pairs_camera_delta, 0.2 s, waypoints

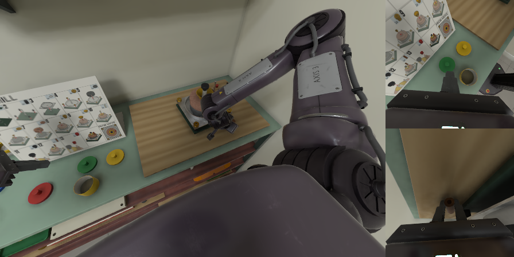R 192 -16 684, 43 9 90, -72 -56 40, 21. L -499 119 429, 26 16 95, 84 44 -31, 0. Base. Head -27 54. Camera 1436, 0 -58 -82

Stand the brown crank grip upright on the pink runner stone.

R: position x=+4 y=-7 z=-9 rotation rx=-0.5 ry=-0.1 rz=+0.7 grip=-21 | L: position x=+0 y=+0 z=+0 | base forward=+0 left=+0 turn_left=+0.0
